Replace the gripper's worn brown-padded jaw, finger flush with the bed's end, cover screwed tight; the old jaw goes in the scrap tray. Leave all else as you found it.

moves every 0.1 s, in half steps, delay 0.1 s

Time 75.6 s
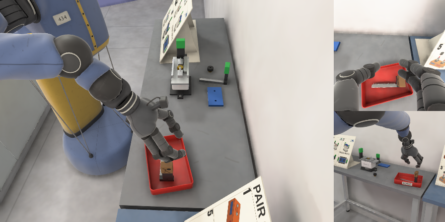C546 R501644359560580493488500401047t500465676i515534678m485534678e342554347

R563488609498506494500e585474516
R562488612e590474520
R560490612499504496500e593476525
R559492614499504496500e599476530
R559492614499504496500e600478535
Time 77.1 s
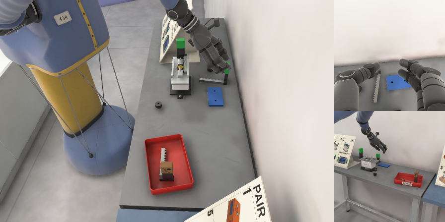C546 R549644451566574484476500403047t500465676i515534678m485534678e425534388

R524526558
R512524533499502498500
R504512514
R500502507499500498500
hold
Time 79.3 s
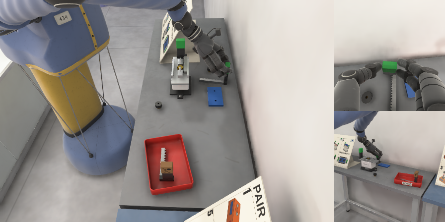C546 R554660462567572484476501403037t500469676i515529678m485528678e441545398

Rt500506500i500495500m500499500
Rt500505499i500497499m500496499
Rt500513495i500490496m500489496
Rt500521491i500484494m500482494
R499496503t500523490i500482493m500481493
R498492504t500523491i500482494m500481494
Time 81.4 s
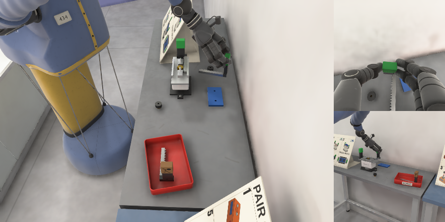C546 R551647461564572473461501408028t500474676i515525678m485525678e440535404

R453424473500550500500
R446430469499552498500e496428574
R440438468499552498500e486400603
R433448468499552498500e475392618
R425454466499554498500e467398620
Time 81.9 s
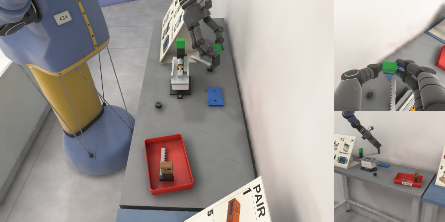C546 R537630451547571448424503435028t500474676i515525678m485525678e438515423

R419466465501554497500e466412616
R415476465503554493500e465424610
R410486466504554492500e470446585
R409496471504550492500e483474540
R424510479504544492500e494486530
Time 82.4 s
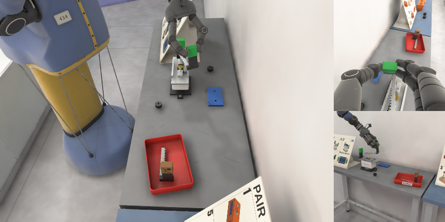C546 R516624442525571434404509474028t500474676i515525678m485525678e428492451

R442524485506538494500e503496529
R466528496504526495500e516510513
R487526502502516496500e522518500
R495514503
R498504504501502502500
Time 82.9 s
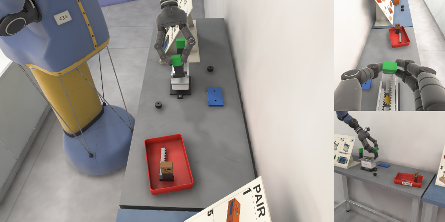C546 R503631438509573432401516504028t500474676i515525678m485525678e428491455

hold
hold
R499496503
R499498503501498497500
R501500504504496495500
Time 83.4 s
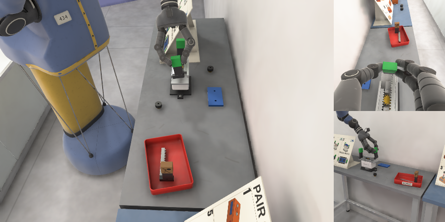C546 R503631438509573432401516504028t500474676i515525678m485525678e429492455

R499504506504498492500
R495506503502500492500
R495504503
R496504505499500498500t500521492i500487495m500480493
R494504506
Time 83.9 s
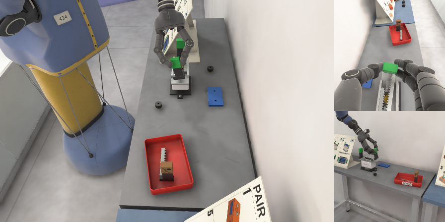C546 R502633438513574434402521503025t500475676i515521677m485525678e427492452

R501496504500500500500
hold
hold
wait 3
Ri500498499
Ri500508499
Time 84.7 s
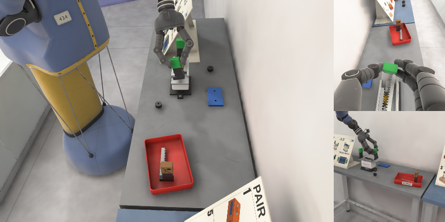C546 R502633438513574434402521503025t500475676i515521677m485525678e427492451

Ri500507498m500479493
Rt500519492i500507498
Rt500517493i500508498m500483495
Ri500508500
Ri500506501m500481494
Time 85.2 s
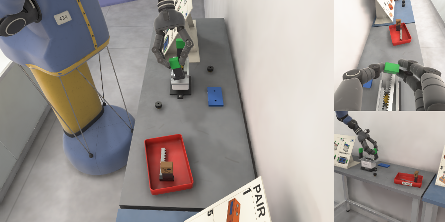C546 R502633438513574434402521503029t500479675i515532675m485529679e427492451

hold
hold
R501494502
R504492499502498503500
R507490500505498504500
R507494500504498507500
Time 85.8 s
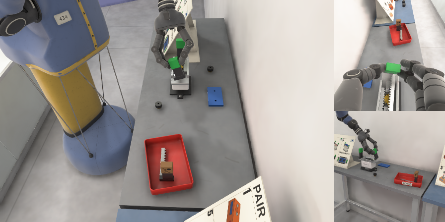C546 R503632438513574434402520503031t500480675i515538676m485530679e427492451

R507498500504496509500
R507500503504494509500
R502500503503496508500
R499500503
hold
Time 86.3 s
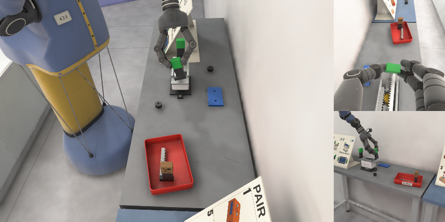C546 R504633437510578438401512500031t500481674i515538676m485531679e427492448

hold
hold
R498496504
R496498505503498501500
R497500507504498502500
R496500505504498502500
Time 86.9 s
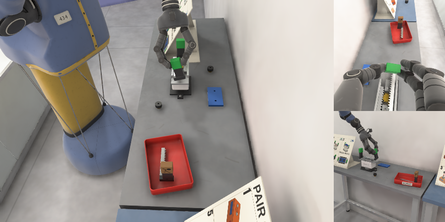C546 R504633438510579439401512499031t500481674i515538676m485531679e427492448

R496498505
R494498506501500502500
hold
R498496504501500502500
hold
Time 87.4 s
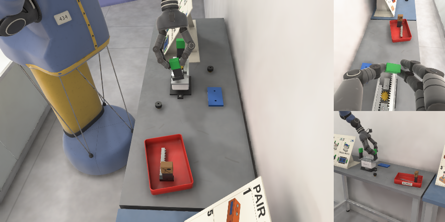C546 R503634438509580440401510499031t500481674i515538676m485531679e426492446

hold
hold
R504498502501500504500
R507500503502498511500
R509502503503498515500
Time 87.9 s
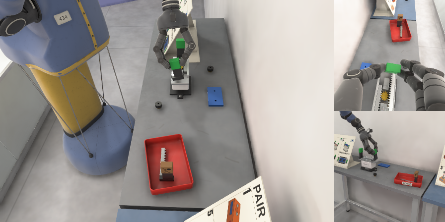C546 R503634438507580441400507499031t500481674i515538676m485531679e426493446

R511502502501500516500
R511502502499500517500
R511502502500500514500
R508504502502500513500
R507504503501500512500e523516521
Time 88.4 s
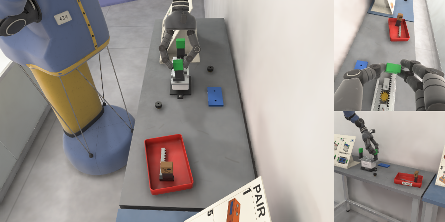C546 R506635438495581442400493498031t500481674i515538676m485531679e432497450

R507504503499502510500
R504502502
R502504503
R499502503
hold
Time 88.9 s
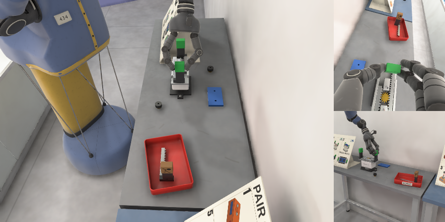C546 R507638438490581442401487499031t500481674i515538676m485531679e436499453

hold
R499498503t500511495i500495500m500483495
Rt500504498i500498500m500493498
R499500503t500499500i500502500m500501500
Rt500498500i500505500m500502500
R498498504t500497500i500506500m500503500
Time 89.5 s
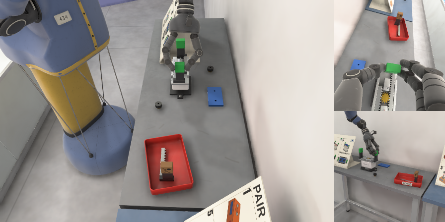C546 R508638438490581442401487499033t500479674i515537676m485532679e437500453

Rt500496500i500506500m500504500
Rt500482501i500510501m500508499
Rt500483502i500507502m500506499
Ri500502501m500503499
Rt500495501i500497501
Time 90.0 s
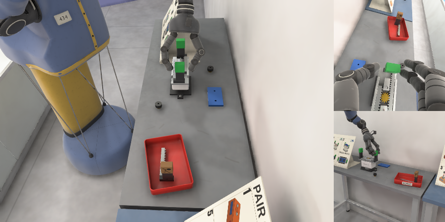C546 R507638438490581442401487499059t500462676i515548678m485540679e437500453

Ri500495500
Ri500494500
Ri500494500
Ri500496500
hold
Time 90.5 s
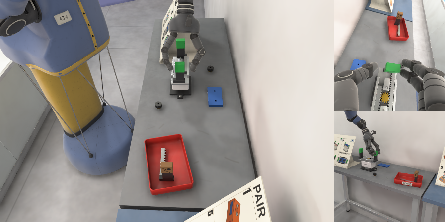C546 R507638438490581442401487499058t500460677i515541678m485540678e437500453

hold
R499494503
R499484503501500502500
R500472507504500499500
R504462524508502497500
R512458540514502496500
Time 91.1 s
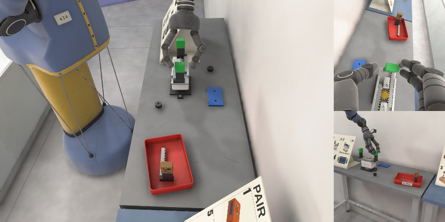C546 R508634439490582444401487499057t500460677i515540678m485540678e435498452

R524472547518502495500
R538492542520504494500e506510479
R554518531523506495500
R567540518524504493500
R572562496526504492500
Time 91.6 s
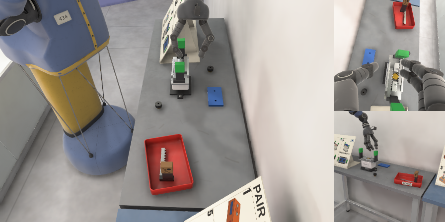C546 R518633449492591460400492501057t500460677i515540678m485540678e434499447

R574574477528504491500
R569580464531506492500
R561580455531506492500
R547576455529504490500
R532568462527504490500e498570410
